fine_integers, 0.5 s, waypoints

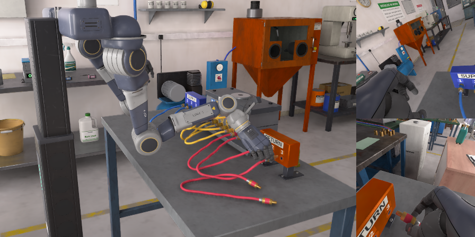R 544 -348 937, 49 -1 -87, -7 -100 -3, 5, tips 17 31 124, 16 59 125, 6 44 64, -9 41 57, -21 41 52. L 448 471 1087, 42 1 -91, -72 -61 -34, 19, tips 15 -23 124, 15 -71 126, 7 -44 74, -10 -41 66, -22 -39 59. Base. Camera -255 -1199 1445, 44 84 -31, 89 -46 0
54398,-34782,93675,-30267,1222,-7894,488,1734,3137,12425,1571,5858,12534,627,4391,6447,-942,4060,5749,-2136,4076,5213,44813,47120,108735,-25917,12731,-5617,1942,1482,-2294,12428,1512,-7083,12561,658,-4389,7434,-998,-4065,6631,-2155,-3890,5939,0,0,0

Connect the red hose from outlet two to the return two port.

54491,-30108,94524,-29277,1412,-7382,0,1848,5476,11506,1993,3568,11548,627,4491,6247,-1007,4333,5569,-2112,4097,5136,44799,47146,108718,-25923,12735,-5623,1962,1468,-2299,12430,1529,-7079,12583,655,-4398,7454,-999,-4065,6646,-2156,-3895,5975,3,3,5
